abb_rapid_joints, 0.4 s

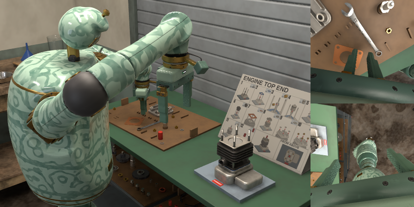R joints 141 47 -102 103 -103 130 -144, 400 -231 417, 0 0 -100, -44 -90 0, 110. L joints 94 122 -108 125 105 -86 27, 194 527 83, 1 -1 -100, -4 -100 1, 24. Torso joints 352. Base. Camera 470 -1203 833, -12 92 -38, 99 12 -3
T_ROB_R: MoveAbsJ [140.6,47.0,-101.9,103.3,-103.0,130.4,-143.8], vmax, fine, tool0;
T_ROB_R: g_MoveTo 110.0;
T_ROB_L: MoveAbsJ [93.9,122.3,-107.6,125.2,105.1,-86.2,26.6], vmax, fine, tool0;
T_ROB_L: g_MoveTo 23.6;
Set_torso [352.4];
Set_base [0.0,0.0,0.0];

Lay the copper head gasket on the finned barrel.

T_ROB_R: MoveAbsJ [140.5,47.0,-101.9,103.4,-103.1,130.2,-143.7], vmax, fine, tool0;
T_ROB_L: MoveAbsJ [96.3,129.3,-115.4,121.7,99.5,-81.2,12.7], vmax, fine, tool0;
Set_torso [353.5];
Set_base [0.2,0.1,0.0];
